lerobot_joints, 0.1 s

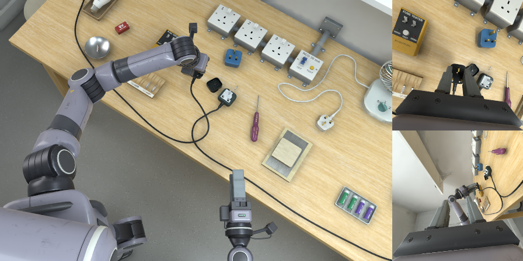R joints 63 11 -78 81 -36 12 11, 486 175 208, 19 98 0, -3 1 -100, 40. L joints 27 60 -8 84 48 -91 -124, 468 574 89, 26 22 -94, 84 -53 11, 27. Torso joints 307. Camera 292 -45 1248, 10 33 -94, 98 -21 4
{"right_j1.pos": 63.1, "right_j2.pos": 10.7, "right_j3.pos": -77.9, "right_j4.pos": 81.0, "right_j5.pos": -35.5, "right_j6.pos": 12.0, "right_j7.pos": 10.7, "right_grip.pos": 43, "left_j1.pos": 26.8, "left_j2.pos": 59.8, "left_j3.pos": -8.0, "left_j4.pos": 84.4, "left_j5.pos": 47.5, "left_j6.pos": -91.4, "left_j7.pos": -124.2, "left_grip.pos": 29, "t1.pos": 307.2}

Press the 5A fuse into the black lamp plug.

{"right_j1.pos": 63.1, "right_j2.pos": 10.7, "right_j3.pos": -77.8, "right_j4.pos": 81.0, "right_j5.pos": -35.5, "right_j6.pos": 12.0, "right_j7.pos": 10.6, "right_grip.pos": 43, "left_j1.pos": 28.3, "left_j2.pos": 58.6, "left_j3.pos": -12.4, "left_j4.pos": 80.8, "left_j5.pos": 42.5, "left_j6.pos": -90.4, "left_j7.pos": -124.2, "left_grip.pos": 1, "t1.pos": 307.2}
